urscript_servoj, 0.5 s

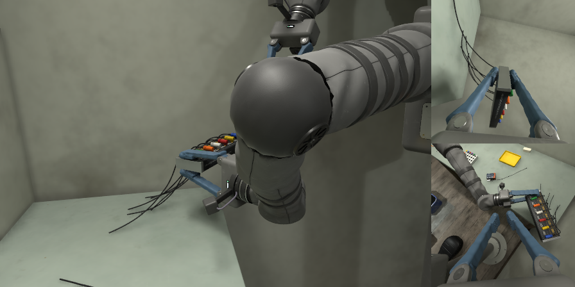R joints 157 -15 -130 102 33 37 -91, 327 271 309, -9 63 -77, 99 14 0, 18. L joints -13 91 -41 134 -39 -84 65, 458 418 147, 100 7 6, -6 -1 100, 24. Camera -161 899 417, 71 -65 -28, -69 -73 -5
servoj([2.7467, -0.2646, -2.2676, 1.7791, 0.5805, 0.6385, -1.5867]) # right
rq_move(219) # right
servoj([-0.2285, 1.5890, -0.7231, 2.3421, -0.6888, -1.4678, 1.1367]) # left
rq_move(206) # left

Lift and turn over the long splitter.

servoj([-0.2428, 1.8870, -0.7455, 2.1710, -1.2215, -1.2719, 1.7224]) # left
rq_move(255) # left
